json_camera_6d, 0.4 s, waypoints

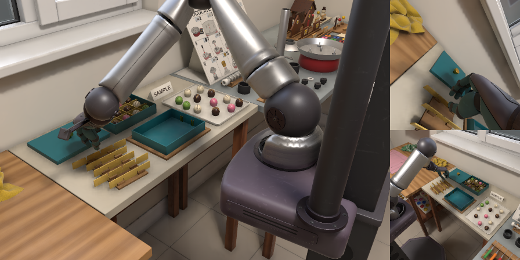R -286 38 1093, 9 69 72, -72 -46 52, 12, tips 15 33 124, 24 60 126, 6 60 125, -10 40 66, -22 39 60. Camera 1430, 2 -85 -52
{"arm": {"position": [-0.286, 0.038, 1.093], "rotation": [-0.691, 0.562, -0.454, -0.718, -0.459, 0.524], "gripper": 0.012, "thumb": [0.015, 0.033, 0.124], "index": [0.024, 0.060, 0.126], "middle": [0.006, 0.060, 0.125], "ring": [-0.010, 0.040, 0.066], "little": [-0.022, 0.039, 0.060]}}

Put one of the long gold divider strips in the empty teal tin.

{"arm": {"position": [-0.291, 0.067, 1.110], "rotation": [-0.692, 0.563, -0.453, -0.717, -0.462, 0.522], "gripper": 0.012, "thumb": [0.015, 0.033, 0.124], "index": [0.024, 0.060, 0.125], "middle": [0.006, 0.060, 0.125], "ring": [-0.010, 0.040, 0.066], "little": [-0.021, 0.038, 0.059]}}
